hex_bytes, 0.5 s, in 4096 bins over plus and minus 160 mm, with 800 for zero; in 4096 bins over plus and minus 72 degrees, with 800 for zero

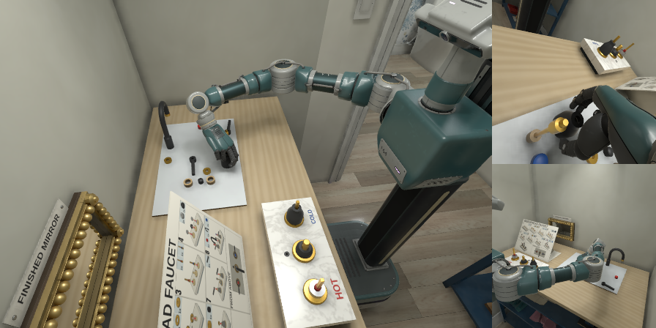R -88 674 651, 1 100 -1, 69 -1 -72, 55, tips 15 12 124, 24 82 125, 6 82 125, -10 40 66, -21 39 59. Base. Camera 717, -2 74 68, 100 2 0

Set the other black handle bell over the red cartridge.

8047FB89E8008008006DB800800800800800800800800800800800800800800800800800800
